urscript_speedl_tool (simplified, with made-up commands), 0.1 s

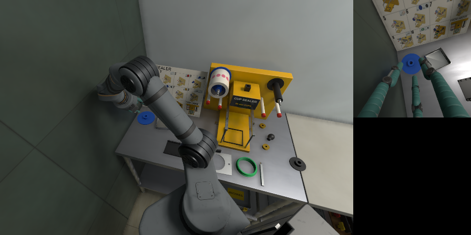R -212 630 647, 18 81 56, 95 -29 12, 52. Base. Head -31 48. Camera 806, 0 75 66, 100 0 0

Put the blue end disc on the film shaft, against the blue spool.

speedl(in_tool([0.009, -0.009, 0.102, 0.20, -0.54, 0.41]), a=5)
rq_move(151)
set_base([0.000, 0.000, 0.00])
set_head([0.00, 0.00])
